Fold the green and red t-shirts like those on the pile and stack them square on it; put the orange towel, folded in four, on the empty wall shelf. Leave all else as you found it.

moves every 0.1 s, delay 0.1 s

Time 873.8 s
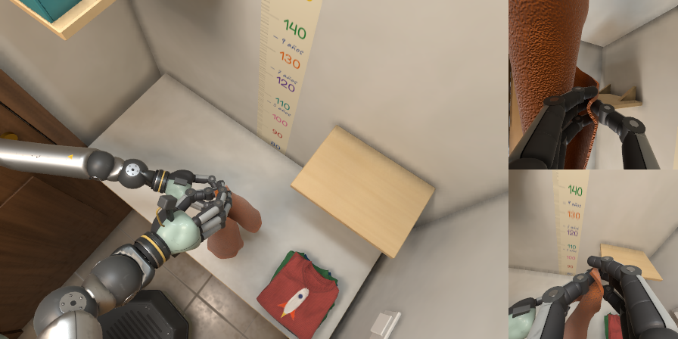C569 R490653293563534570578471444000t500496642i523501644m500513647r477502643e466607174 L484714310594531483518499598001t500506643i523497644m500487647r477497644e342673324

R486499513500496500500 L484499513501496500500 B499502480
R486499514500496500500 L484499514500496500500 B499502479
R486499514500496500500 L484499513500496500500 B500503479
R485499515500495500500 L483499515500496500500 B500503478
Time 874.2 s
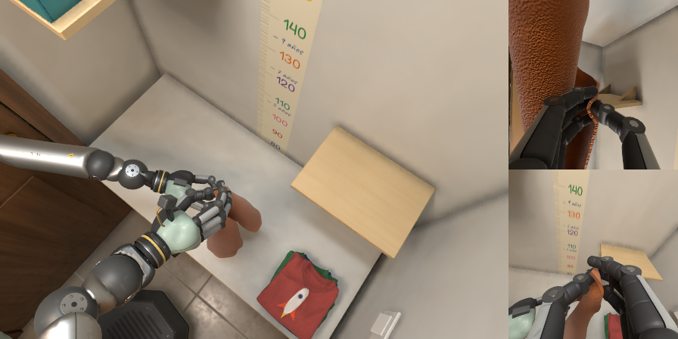C569 R490653292563535570578471444000t500496642i523501644m500513647r477502643e463607173 L484714309594531483518498598001t500506643i523497644m500487647r477497644e342673326

R485500517500495500500 L482500516500495500500 B500503478
R485499516501496500500e494502512 L482499515500495500500 B500503477
R484498515501496500500e495501507 L482498515500496500500e483498501 B500503477
R484498515500495500500 L482498516500496500500e482498501 B500503476
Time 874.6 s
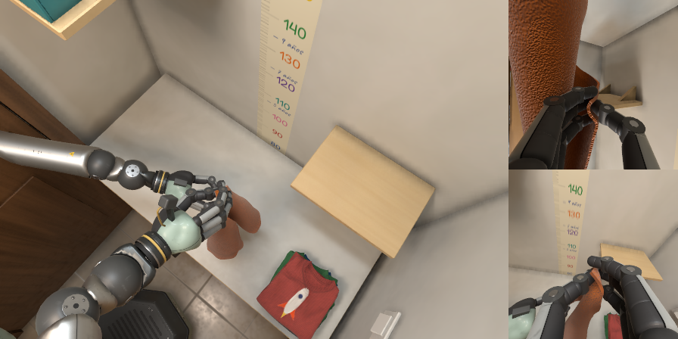C569 R490653293563535569578471444000t500496642i523501644m500513647r477502643e459608172 L484714309594531484518498598001t500506643i523497644m500487647r477497644e342674329

R484499516500495500500 L482498515500495500500e481500501 B500503476
R484499517500495500500 L482500516500495500500e482500500 B500503476
R484500517500495500500 L481500517500495500500 B500503476
R484499517500495500500 L481499517500495500500 B500503476
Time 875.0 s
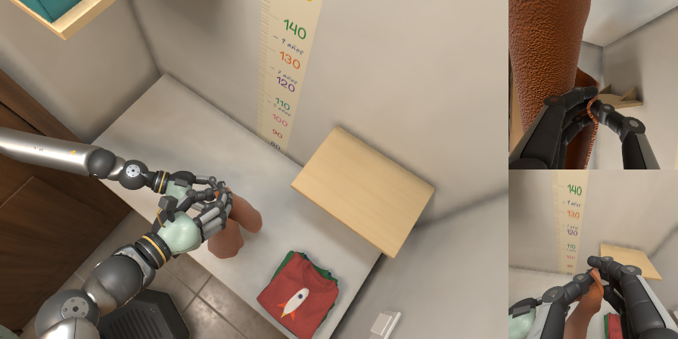C569 R490653292563535569578471444000t500496642i523501644m500513647r477502643e456608171 L484713309594531483518499598001t500506643i523497644m500487647r477497644e343673332

R483498517501495500500 L480498516500495500500 B500503475
R483499516501495499500 L481499516501495500500 B500504475
R484499516500495500500 L481499516501496500500 B499504476
R483499518500495500500 L481499517500496500500 B499503476
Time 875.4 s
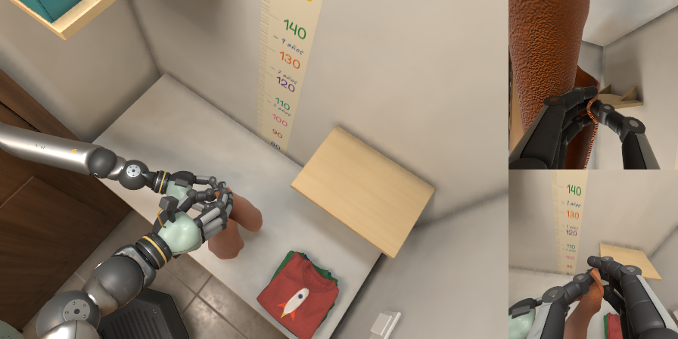C569 R490653292563534569577471444000t500496642i523501644m500513647r477502643e452609169 L485713309594531483518498598001t500506643i523497644m500487647r477497644e344674335

R483499517500495500500 L480499516500495500500 B500503476
R484499515500495500500 L481499515500495500500 B500503476
R485499516501495500500 L483499515500495500500 B500503476
R484499517501495500500 L482499516500495500500 B500503476
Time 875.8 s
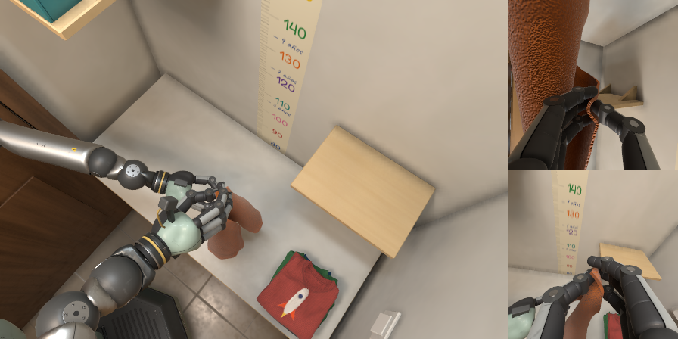C569 R490653292563535569577471444000t500496642i523501644m500513647r477502643e449610169 L484713309594531483518498598001t500506643i523497644m500487647r477497644e344674336

R484498515500495500500 L482499515500496500500 B500503477
R485498515500496500500 L482499516500496500500 B500503478
R485499515500496500500 L483498515500496500500 B500503478
R485499515500496500500 L483499514500496500500 B500503479
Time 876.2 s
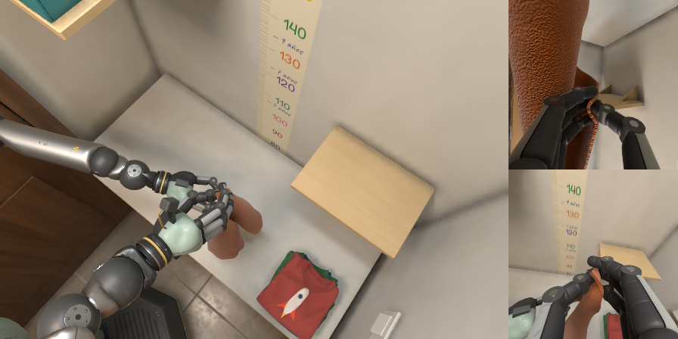C569 R490653291563535569577471444000t500496642i523501644m500513647r477502643e446611168 L485714308593531483519499598001t500506643i523497644m500487647r477497644e344675338

R486499514500496500500 L484499513500496500500 B500503479
R487499513500496500500 L485499513500496500500 B500502480
R487499513501496500500 L485499513501496500500 B500502481
R487499512501496500500 L486499512501496500500 B500502482
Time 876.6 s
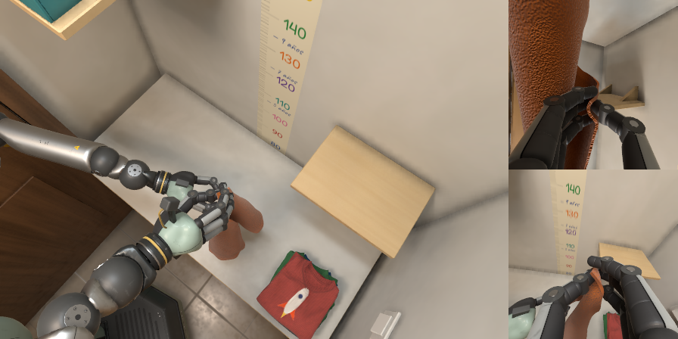C569 R491653291564535569577471443000t500496642i523501644m500513647r477502643e443612168 L485714308593531482519499598001t500506643i523497644m500487647r477497644e345676339

R487498511500496500500 L486498511500496500500 B500503482
R488498511500497500500 L486498511500497500500 B500502483
R489499511500497499500 L487499511500497500500 B500502485
R490499510500497499500 L488499509500497500500 B499502486
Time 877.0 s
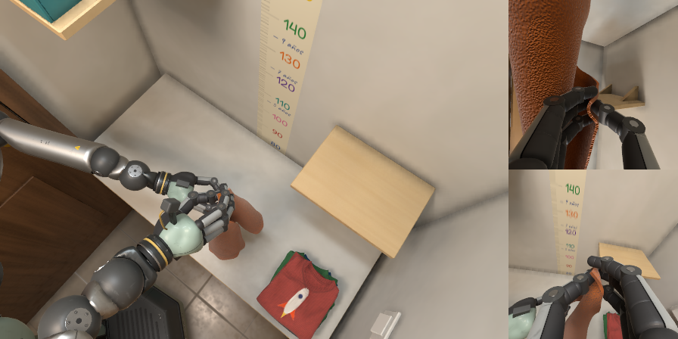C569 R491653291564535569577471443000t500496642i523501644m500513647r477502643e440613167 L485713308593531483519498598001t500506643i523497644m500487647r477497644e345676340

R491499508500497500500 L489499508500497500500 B499502486
R490499508500497500500 L490499508 B500501487
R492498507501498500500 L491499507500498499500 B500501488
R494499506501498500500 L492499506500498500500 B500502490
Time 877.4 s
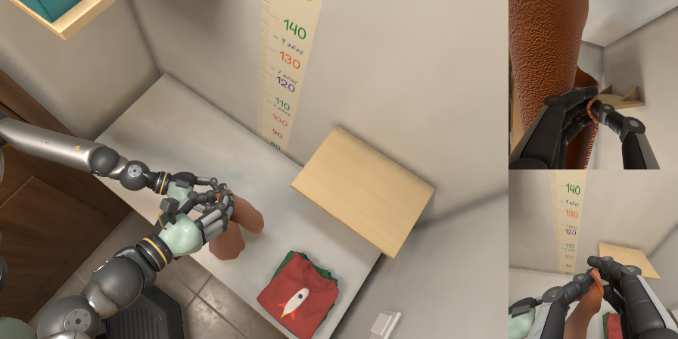C569 R491653291564535569577471444000t500496642i523501644m500513647r477502643e438613167 L485713308593531482519498598001t500506643i523497644m500487647r477497644e345676340

R493499505500498500500 L492499505500498500500 B500502491
R493499505 L493498505 B500501492
R494499504500499500500 L494499504500499500500 B500501493
R495498502 L495498503500499500500 B500501494
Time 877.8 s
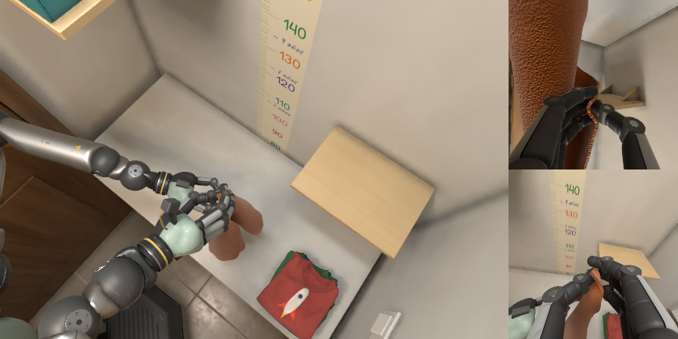C569 R491653291564534569577471443000t500496642i523501644m500513647r477502643e437614167 L485714308593531482519499598001t500506643i523497644m500487647r477497644e345677340

R496498501500499500500 L496499502500499500500e496503498 B500500495
R497499501e498500504 L497499501500499500500e497504499 B500500496
R498499500500499500500e498499503 L498498500
L498499500
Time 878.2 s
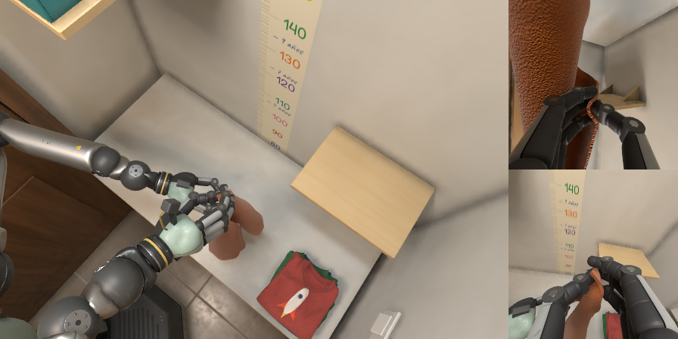C569 R491653290564535569577471443000t500496642i523501644m500513647r477502643e436614167 L486714307593531482519499598001t500506643i523497644m500487647r477497644e346678340

R498499499
hold
hold
hold
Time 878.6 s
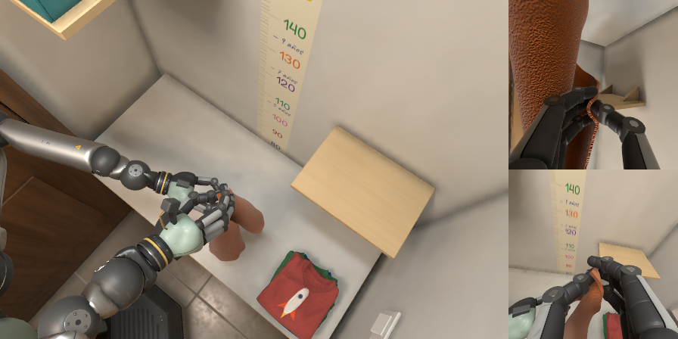C569 R491653291564535569577471443000t500496642i523501644m500513647r477502643e435613167 L486714308593531482519499598001t500506643i523497644m500487647r477497644e345678340

hold
hold
hold
hold
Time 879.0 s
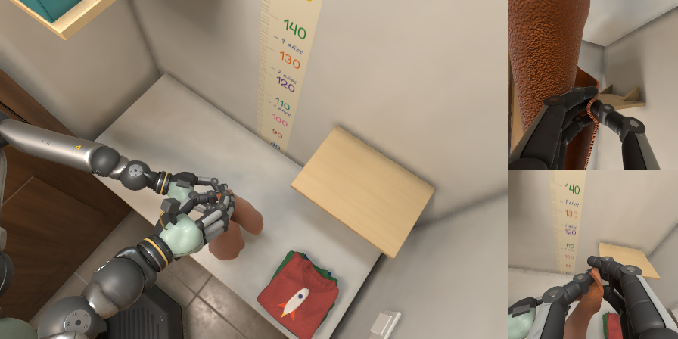C569 R491653291564535569577471443000t500496642i523501644m500513647r477502643e435613167 L486714308593531482519499598001t500506643i523497644m500487647r477497644e345678340

hold
hold
hold
hold
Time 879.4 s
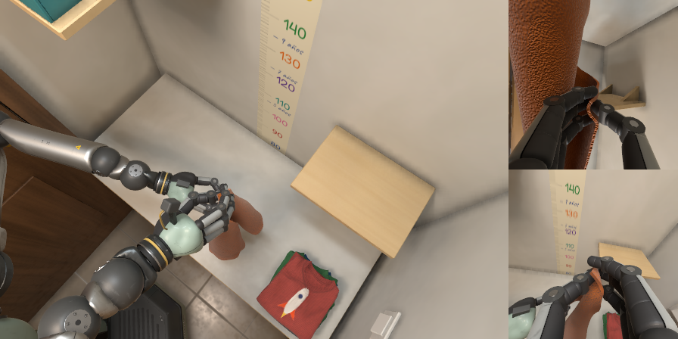C569 R491653291564535569577471443000t500496642i523501644m500513647r477502643e435613167 L486714308593531482519499598001t500506643i523497644m500487647r477497644e345678340

hold
hold
hold
hold
R497498495501500501500 L501496500503502500500
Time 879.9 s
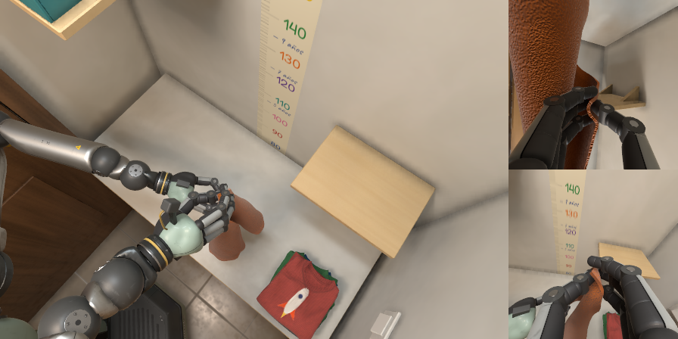C569 R491653291564535569577471443000t500496642i523501644m500513647r477502643e435613167 L486714308593531482519499598001t500506643i523497644m500487647r477497644e345678340

R496497492501500502500 L504493501506504501500
R495496488501500503500 L507490501509506501500
R494496485502500503500 L509487501511508501500m500512496
R494496485502500504500 L510486501513508501500
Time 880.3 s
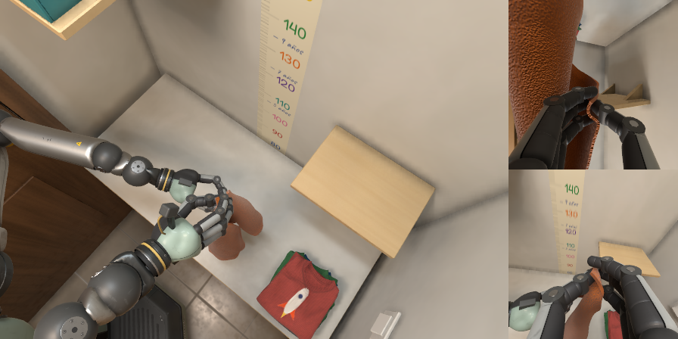C569 R490653288563536569578474443000t500496642i523501644m500513647r477502643e436612164 L488711308592534479525491596001t500506643i523497644m500487647r477498644e347677340

R494497485502500504500 L510485501513508502500
R494498485502500504500 L509486501513509502500r500501500
R493499486502500504500 L509486501513509501500t500490495
R493499486502500504500 L509486501513508501500
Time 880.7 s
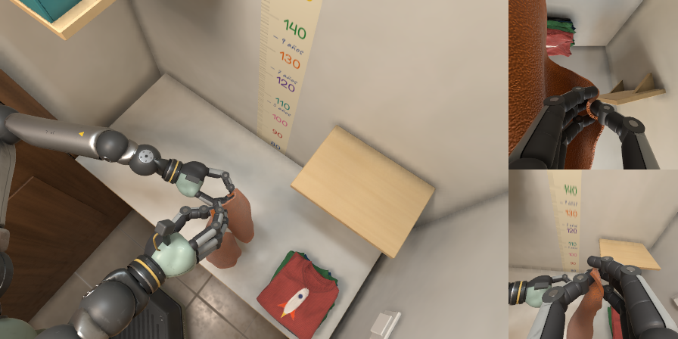C569 R488652282561537570579480442000t500496642i523501644m500513647r477502643e437611157 L492706309588540474538474589000t500505643i523497644m500487648r477498644e354675341

R494498486502500504500 L509486501512508502500t500490495
R495499486502500504500 L510485500513509502500i500502500
R495500486502500504500 L509486499513508502500
R495501487502500504500 L509486499512508501500
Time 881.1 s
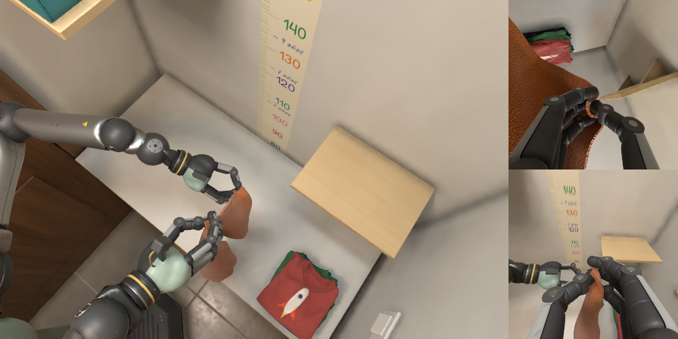C569 R485652277558538571580487442000t500496642i523501644m500513647r477502643e439611151 L496700310583548471550459577000t500504643i523498644m500487648r477499644e362672341

R494502487502500504500 L509486499513509501500t500490495
R494502487502500504500 L509485499513508502500r500501500
R495503488502500504500 L508487498513508502500m500514495
R496504488502501504500 L508487498513508501500
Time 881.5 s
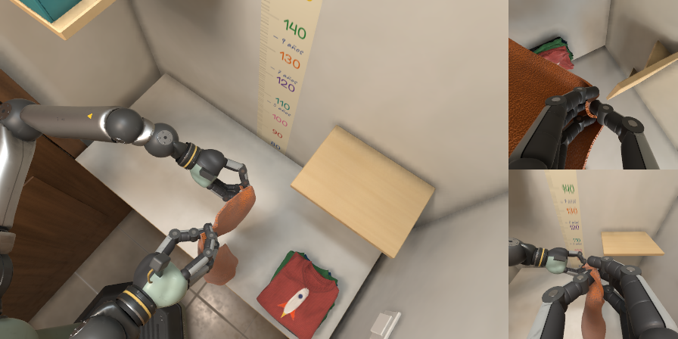C569 R483653272556540573581494441000t500496642i523501644m500513647r477502643e440611145 L501695310578555471560448561000t500504643i523499644m500486648r477499644e371668341

R495505488502500504500 L508487498512508501500
R495505489502500504500 L508486498512508502500e522484494
R496505489502500504500 L508487498513508502500e523481492
R496506489502500504500 L508487497513509501500
